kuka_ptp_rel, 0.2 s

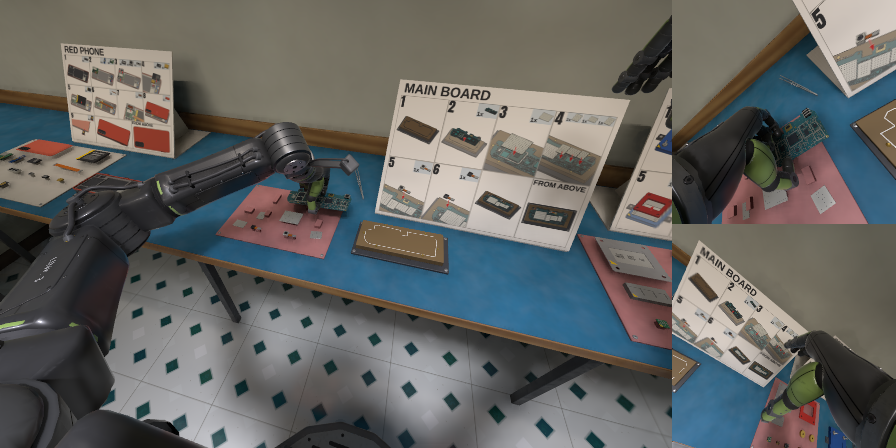R joints 113 43 -67 81 -102 101 -144, 534 -253 326, 0 0 -100, 100 0 0, 96, tips 15 -12 123, 21 106 124, 4 106 125, -13 107 122, -28 104 102. L joints 73 44 -67 102 50 -82 54, 563 195 36, 0 0 -100, -100 -3 0, 22, tips 17 -21 106, 17 -73 108, 6 -44 69, -10 -41 61, -21 -40 55. Torso joints 230. Base. Head 16 44. Camera 101 23 442, 69 20 -70, 27 -96 0

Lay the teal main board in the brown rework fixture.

L: PTP_REL {A1 0.76, A2 -5.42, A3 -0.84, A4 1.89, A5 -2.11, A6 -4.69, A7 5.38}
L: GRIP(7.4)
